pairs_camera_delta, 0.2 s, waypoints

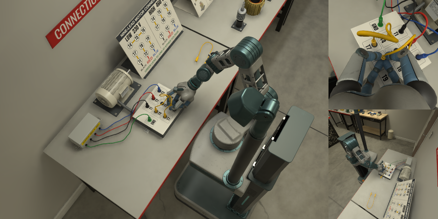R 43 -22 1658, -56 57 60, 17 -63 76, 8, tips 0 -18 156, 18 0 156, 0 9 153, -9 0 153. Base. Camera 1539, -5 -46 -89

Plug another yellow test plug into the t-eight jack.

position x=+0 y=+1 z=+1 rotation rx=+0.0 ry=+0.2 rz=+0.0 grip=-8 thumb thumb_x=+0 thumb_y=+16 thumb_z=-9 index index_x=-26 index_y=-1 index_z=-16 middle middle_x=+0 middle_y=-17 middle_z=-11 ring ring_x=+17 ring_y=+0 ring_z=-11 | base forward=+0 left=+0 turn_left=+0.0
